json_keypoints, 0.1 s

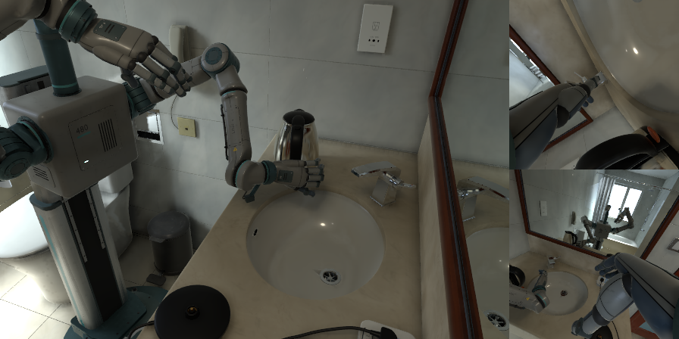R 474 -89 465, 5 45 -89, 98 17 14, 93, tips 15 -10 122, 21 103 119, 4 105 123, -13 105 119, -28 101 98. L 594 325 95, -5 98 -21, -100 -4 4, 0, tips 63 -97 79, 23 -92 111, 5 -98 117, -14 -97 111, -34 -86 97. Camera 944 -549 683, -43 73 -53, 86 51 0
{"right": {"points": [467.1, -143.1, 571.7, 418.4, -98.0, 456.8, 528.7, -79.3, 473.1], "thumb": [14.8, -9.7, 122.0], "index": [21.3, 103.4, 119.1], "middle": [3.9, 105.1, 122.9], "ring": [-12.6, 105.4, 119.5], "little": [-28.4, 101.5, 98.4]}, "left": {"points": [600.5, 208.3, 120.1, 584.3, 324.9, 94.9, 604.3, 325.8, 94.1], "thumb": [63.3, -96.9, 79.4], "index": [23.5, -91.8, 110.7], "middle": [4.8, -98.1, 116.7], "ring": [-14.3, -97.4, 111.4], "little": [-34.3, -86.4, 97.0]}}

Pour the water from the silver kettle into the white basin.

{"right": {"points": [467.0, -143.0, 571.7, 418.3, -97.9, 456.8, 528.7, -79.2, 473.1]}, "left": {"thumb": [64.3, -96.1, 79.8], "index": [23.6, -88.5, 110.0], "middle": [4.8, -93.1, 115.7], "ring": [-13.3, -87.4, 110.4], "little": [-33.0, -77.8, 95.8]}}
